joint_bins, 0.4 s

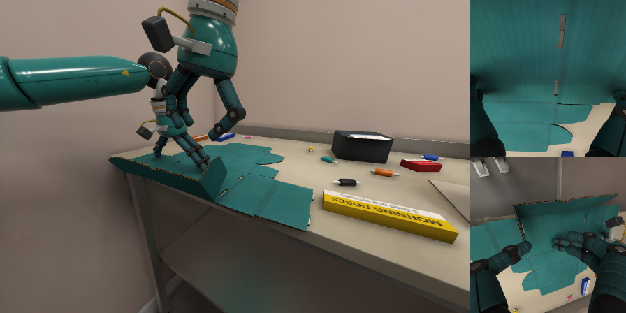R joints 112 17 -68 86 86 -80 12, 414 191 118, 9 27 -96, 15 95 29, 51, tips 0 -33 133, 12 35 137, -12 35 137. L joints 55 66 -28 100 -109 92 117, 518 331 -2, 15 -4 -99, 17 99 -1, 126, tips 0 102 125, 12 -103 128, -12 -102 129. Torso joints 440. Base. Head 22 19. Camera 190 35 162, 88 35 -32, 37 -93 0

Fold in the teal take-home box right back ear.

111 158 122 137 115 131 101 96 128 125 125 128 126 121 128 125 122 128 128 128 128 128 128 128 255 128 128 128 128 128 128 128 128 128 128 128 128 128 128 128
